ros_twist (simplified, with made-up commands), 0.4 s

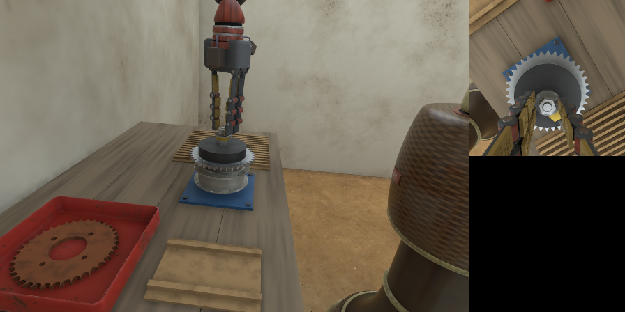R 644 175 176, 0 0 -100, 94 -33 0, 33. Camera 465 744 356, 23 -89 -40, -96 -28 6

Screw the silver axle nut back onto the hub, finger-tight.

twist: {linear: {x: 0.001, y: 0.000, z: -0.001}, angular: {x: 0.02, y: -0.01, z: 2.18}}
gripper: {position: 0.033}
